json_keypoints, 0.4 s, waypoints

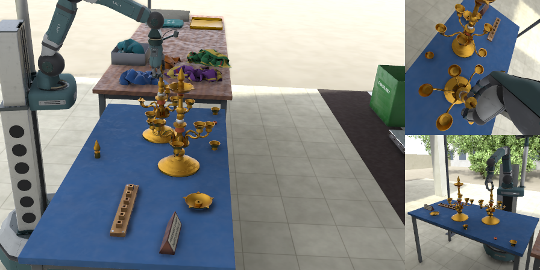R 543 -90 322, 31 52 -80, -40 -69 -60, 25, tips 15 26 123, 21 65 125, 4 67 124. Base. Camera 260 -2044 931, 22 88 -42, 97 -22 4
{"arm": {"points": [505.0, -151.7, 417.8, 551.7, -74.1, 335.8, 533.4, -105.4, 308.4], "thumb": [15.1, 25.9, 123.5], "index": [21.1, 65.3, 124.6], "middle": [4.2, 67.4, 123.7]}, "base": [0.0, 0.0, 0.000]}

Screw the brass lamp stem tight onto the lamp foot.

{"arm": {"points": [469.3, -103.8, 416.0, 552.2, -88.2, 329.3, 528.6, -92.7, 311.1], "thumb": [16.1, 36.1, 121.6], "index": [20.6, 59.8, 123.6], "middle": [4.7, 64.9, 123.9]}, "base": [0.1, 0.0, 0.000]}
